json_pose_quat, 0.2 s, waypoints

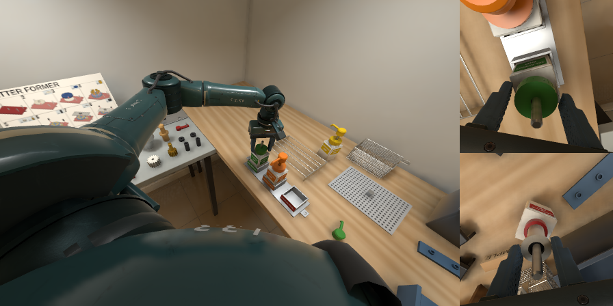R 444 -587 156, 1 0 -100, 66 75 1, 35. L 524 180 114, 0 0 -100, -62 79 1, 57. Base. Camera 96 44 544, 57 38 -73, 55 -83 0
{"right": {"position": [0.444, -0.587, 0.156], "rotation": [0.006, 0.355, 0.935, 0.004], "gripper": 0.035}, "left": {"position": [0.524, 0.180, 0.114], "rotation": [0.002, 0.327, -0.945, -0.002], "gripper": 0.057}, "base": [0.000, 0.000, 0.000]}

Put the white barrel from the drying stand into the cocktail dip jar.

{"right": {"position": [0.445, -0.587, 0.139], "gripper": 0.033}, "left": {"position": [0.524, 0.180, 0.113], "rotation": [0.002, 0.540, -0.842, -0.002]}}
